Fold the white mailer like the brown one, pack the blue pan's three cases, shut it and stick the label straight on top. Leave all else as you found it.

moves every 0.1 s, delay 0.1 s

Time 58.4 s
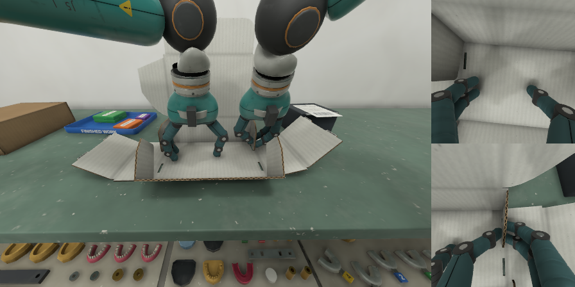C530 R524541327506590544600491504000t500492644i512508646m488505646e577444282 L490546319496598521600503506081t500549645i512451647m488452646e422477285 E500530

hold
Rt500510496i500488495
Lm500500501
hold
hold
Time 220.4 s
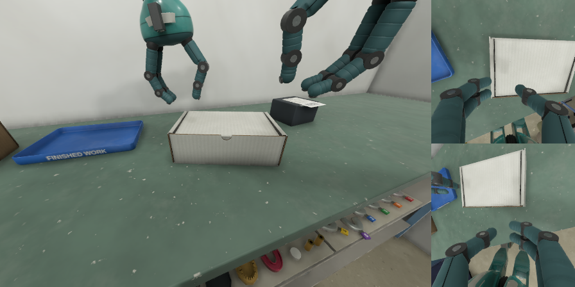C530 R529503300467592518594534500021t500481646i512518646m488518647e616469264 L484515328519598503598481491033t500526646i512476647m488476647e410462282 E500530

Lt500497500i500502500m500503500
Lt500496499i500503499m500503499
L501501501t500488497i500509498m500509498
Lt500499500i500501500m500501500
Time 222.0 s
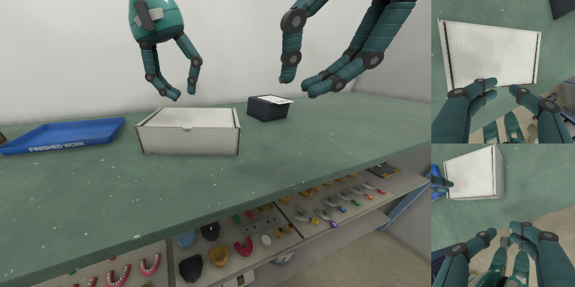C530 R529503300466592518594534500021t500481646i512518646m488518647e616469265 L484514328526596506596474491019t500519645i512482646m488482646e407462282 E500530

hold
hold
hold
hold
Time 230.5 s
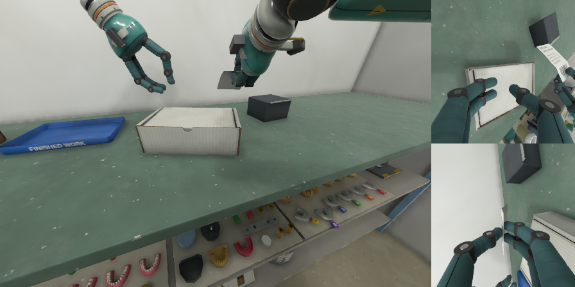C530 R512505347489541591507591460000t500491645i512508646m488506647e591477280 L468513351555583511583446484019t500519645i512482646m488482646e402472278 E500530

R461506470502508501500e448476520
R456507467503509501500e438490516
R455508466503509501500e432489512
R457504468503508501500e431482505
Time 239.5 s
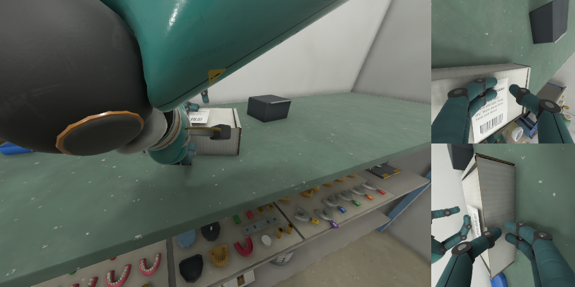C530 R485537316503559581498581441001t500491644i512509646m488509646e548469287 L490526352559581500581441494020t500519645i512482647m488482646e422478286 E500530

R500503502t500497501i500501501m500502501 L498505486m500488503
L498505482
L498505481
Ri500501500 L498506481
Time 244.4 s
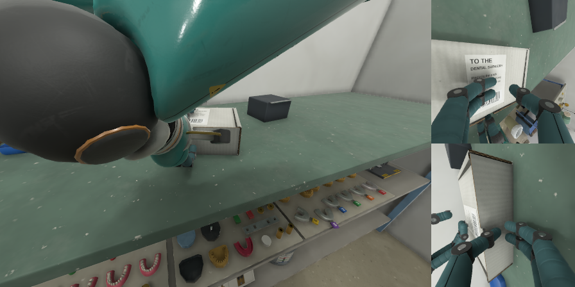C530 R485537316503559581498581441005t500488645i512511646m488510647e548469287 L487523345559581499581441494021t500519645i512481647m488481647e412478282 E500530

L485500528
L492505514
L497509502
L499511497
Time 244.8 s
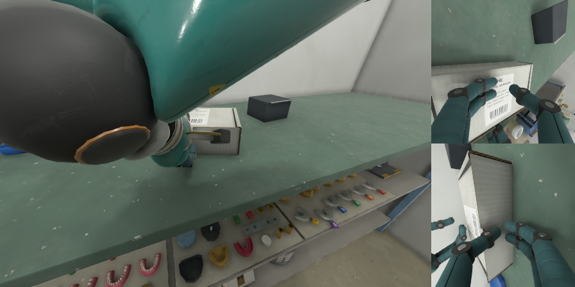C530 R485537316503559581498581441005t500488645i512511646m488510647e548469287 L483524352559581500581441494020t500519645i512482647m488481647e418478284 E500530

L499508495
L499505488
L499504480
L499503476
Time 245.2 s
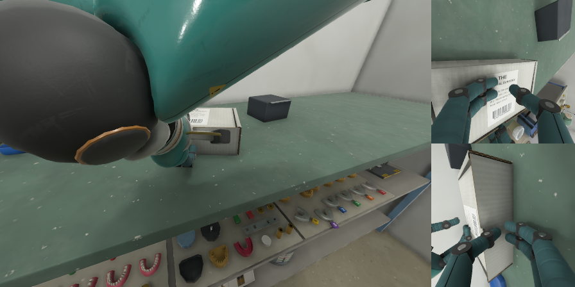C530 R485538316503559581498581441005t500488645i512511646m488510647e548469287 L483526347559581500581441494018t500519645i512484646m488484646e412480282 E500530

L499503475i500498501
L499503476m500497501
L499503477i500497501
L499502478m500496501
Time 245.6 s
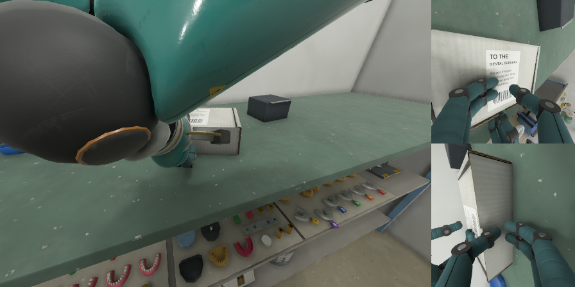C530 R485538316503559581498581441005t500488645i512511646m488510647e548469287 L482527337559581500581441494018t500519645i512484646m488484646e403480278 E500530

L499502481i500496501
L499502488m500495502
hold
L500502498i500496501
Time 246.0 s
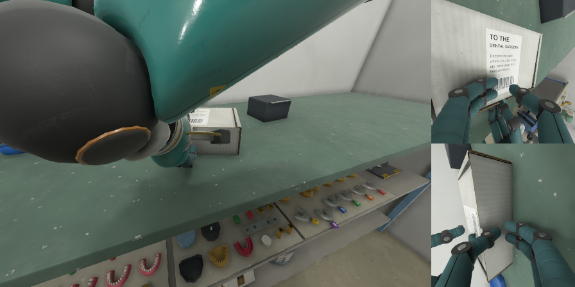C530 R485538316503559581498581441005t500488645i512511646m488510647e548469287 L482527332559581500581441494019t500519645i512483646m488483646e399480275 E500530

hold
Lm500495501
L500503499
Li500496501
Li500496502m500495502
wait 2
R506489487t500493500i500507500m500507500e502489501 L492484500500500501500t500507500i500489501m500487501
R514477475t500490500i500511500m500511500 L483466501499500503500t500510500i500484501m500482501
R524468480 L472460503499500506500i500490499m500489499
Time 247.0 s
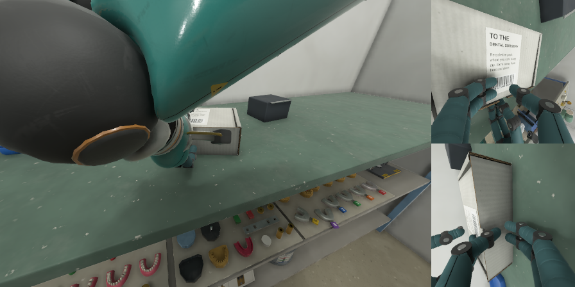C530 R487534312503559581498581441011t500485645i512513646m488513647e549465287 L480522332558582500581442494028t500522645i512477648m488476648e397476275 E500530

R533468491i500506500 L463469504499500509500i500497499m500498499
R537467498 L459475506498500511500i500502499m500503499
R537467499t500499500e539471496 L460478507498500511500
R535469498e538471493 L475487504499500507500m500502500
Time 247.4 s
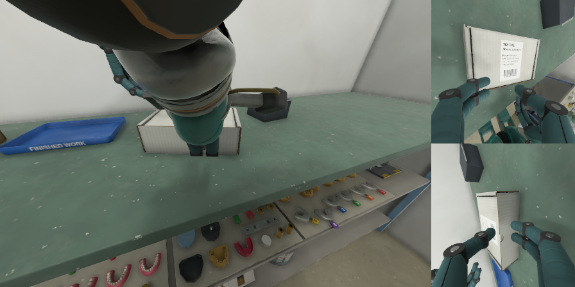C530 R501520308503559581498581441026t500478645i512521646m488521647e565454287 L464509334546589498588454495041t500529645i512471647m488470647e395466274 E500530

R531472498e535476491
R520482499e523485493 Lm500501500
R510492500 L501501500
R503497501
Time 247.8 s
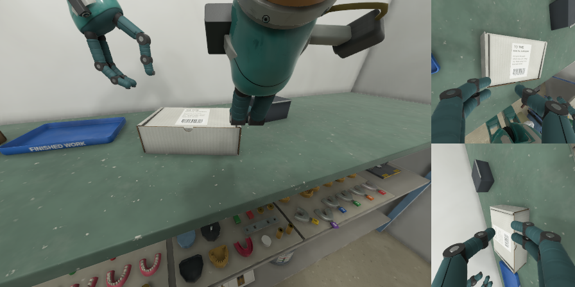C530 R512511307503559581498581441026t500478645i512521646m488521647e576447284 L459507335543590498590457495040t500529645i512472647m488472647e395465274 E500530

hold
hold
hold
L500500500
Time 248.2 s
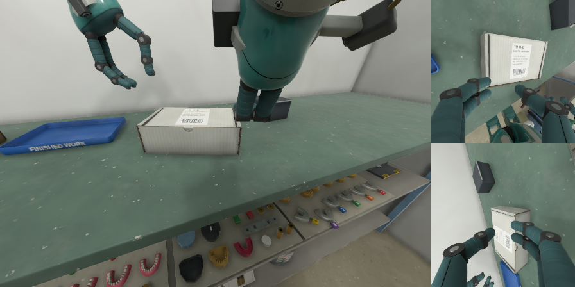C530 R512510308503559581498581441026t500478645i512521646m488521647e576447284 L459507335543590498590457495040t500529645i512472647m488472647e395465274 E500530

hold
hold
hold
hold
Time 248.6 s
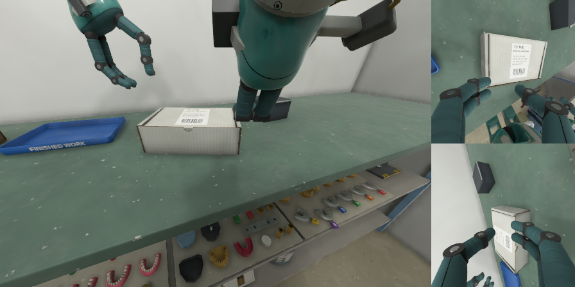C530 R512510308503559581498581441026t500478645i512521646m488521647e576447284 L459507335543590498590457495040t500529645i512472647m488472647e395465274 E500530

hold
hold
hold
hold
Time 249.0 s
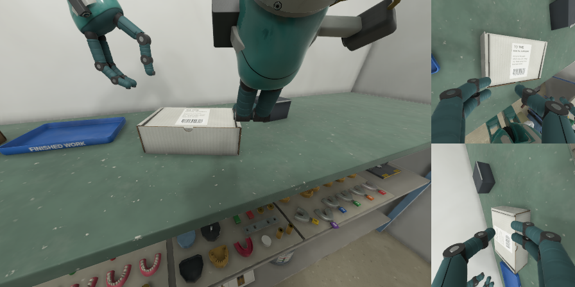C530 R512510308503559581498581441026t500478645i512521646m488521647e576447284 L459507335543590498590457495040t500529645i512472647m488472647e395465274 E500530

done
